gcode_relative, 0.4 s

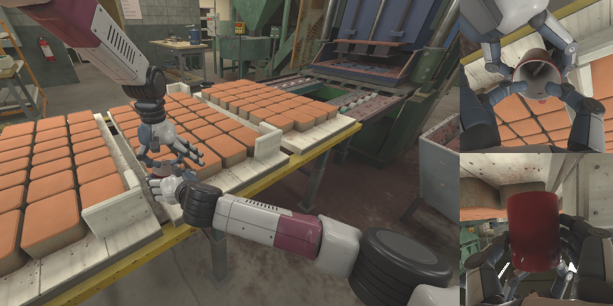R 573 347 895, 52 77 -37, -83 56 0, 71, tips 0 -47 145, 23 40 147, 0 42 147, -23 41 147. L 576 350 937, 0 -1 -100, -49 87 -1, 24, tips 0 22 129, 23 -102 129, 0 -20 131, -23 -102 130. Camera 226 30 1283, 78 28 -57, 33 -94 0

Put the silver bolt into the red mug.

T1 G91 G1 X21.7 Y-17.2 Z-7.0 A0.0 B0.0 C0.0 S56.5
T2 G91 G1 X3.0 Y-0.5 Z22.9 A0.0 B0.0 C0.0 S47.6
T2 M100 (thumb) 0.0 11.5 0.5
T2 M100 (middle) 0.0 -11.9 0.1
